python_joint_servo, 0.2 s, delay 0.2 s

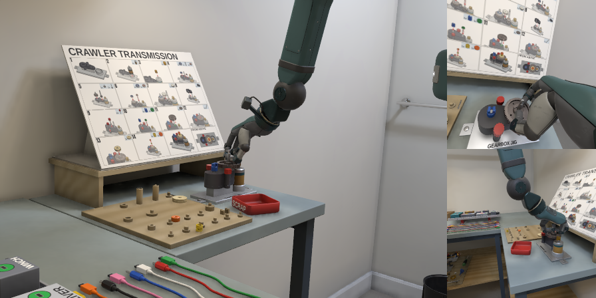R joints 19 61 106 -30 36, 616 -155 82, 29 27 -92, 68 -73 0, 8, tips 18 30 107, 18 62 108, 6 45 63. Torso joints 852. Base. Camera 125 1036 336, 39 -91 -17, -92 -40 5
arm.servo_j([0.328, 1.072, 1.849, -0.532, 0.629])
arm.gripper.move(0.008)
arm.move_thumb(0.018, 0.030, 0.107)
arm.move_index(0.018, 0.062, 0.108)
arm.move_middle(0.006, 0.045, 0.063)
torso.move(0.852)
base.move(0.000, 0.000, 0.000)

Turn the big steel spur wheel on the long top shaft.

arm.servo_j([0.332, 1.121, 1.890, -0.736, 0.879])
arm.gripper.move(0.000)
arm.move_thumb(0.018, 0.036, 0.104)
arm.move_index(0.019, 0.055, 0.105)
